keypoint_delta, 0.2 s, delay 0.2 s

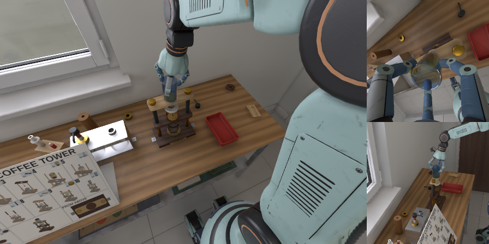R -50 384 441, -20 97 15, 77 25 -58, 53, tips 0 -34 146, 30 17 146, -30 17 146. Base. Camera 713, 0 81 58, 100 0 0

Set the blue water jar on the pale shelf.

R500503500511504492488497509t500506499i490495497m509495497 B500500500
